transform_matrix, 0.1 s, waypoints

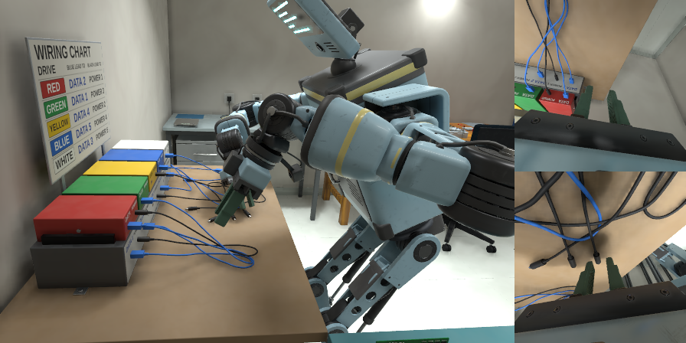R 370 -7 834, -26 43 -86, -87 -50 1, 23. L 451 391 1003, 49 1 -87, 0 100 1, 28. Base. Camera 458 948 1288, -11 -93 -34, -99 10 5
right matrix: 0.427 -0.867 -0.258 0.370 -0.752 -0.499 0.432 -0.007 -0.503 0.010 -0.864 0.834; gripper: 0.023
left matrix: -0.871 0.002 0.492 0.451 0.005 1.000 0.005 0.391 -0.492 0.007 -0.870 1.003; gripper: 0.028
base: 0.000 0.000 0.000

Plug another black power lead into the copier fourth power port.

right matrix: 0.419 -0.872 -0.254 0.372 -0.756 -0.490 0.434 -0.005 -0.503 0.010 -0.864 0.832
left matrix: -0.871 0.002 0.492 0.451 0.005 1.000 0.005 0.390 -0.492 0.007 -0.871 1.002
